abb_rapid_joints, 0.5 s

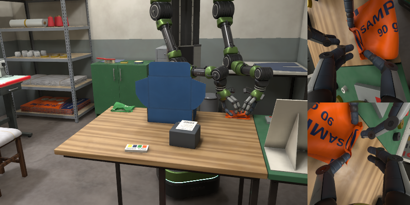R joints -27 20 76 10 -95 8, 601 71 840, 54 34 -77, 77 16 62, 42, tips 0 -30 146, 12 29 147, -12 29 147. L joints 1 22 71 2 -104 -61, 609 145 833, 17 -59 -79, -49 64 -59, 24, tips 0 21 145, 12 -20 146, -12 -20 146. Torso joints 660. Base. Camera 1889 -639 1344, -94 18 -30, 20 98 -2
T_ROB_R: MoveAbsJ [-26.6,19.6,75.9,10.2,-95.4,7.6], vmax, fine, tool0;
T_ROB_R: g_MoveTo 41.7;
T_ROB_R: Set_thumb [0.0,-30.0,145.7];
T_ROB_R: Set_index [11.5,28.9,146.6];
T_ROB_R: Set_middle [-11.5,28.7,146.6];
T_ROB_L: MoveAbsJ [1.0,22.5,71.0,2.0,-104.0,-61.2], vmax, fine, tool0;
T_ROB_L: g_MoveTo 24.0;
T_ROB_L: Set_thumb [0.0,21.1,145.1];
T_ROB_L: Set_index [11.5,-19.9,146.3];
T_ROB_L: Set_middle [-11.5,-20.1,145.9];
Set_torso [659.6];
Set_base [0.0,0.0,0.0];

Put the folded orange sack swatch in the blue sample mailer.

T_ROB_R: MoveAbsJ [-26.5,19.6,76.9,10.2,-96.4,7.6], vmax, fine, tool0;
T_ROB_R: g_MoveTo 41.8;
T_ROB_R: Set_thumb [0.0,-30.1,145.6];
T_ROB_R: Set_index [11.5,29.0,146.5];
T_ROB_R: Set_middle [-11.5,28.9,146.5];
T_ROB_L: MoveAbsJ [0.0,25.3,67.5,2.2,-103.3,-60.1], vmax, fine, tool0;
T_ROB_L: g_MoveTo 24.6;
T_ROB_L: Set_thumb [0.0,20.9,145.1];
T_ROB_L: Set_index [11.5,-20.2,146.3];
T_ROB_L: Set_middle [-11.5,-20.4,145.9];
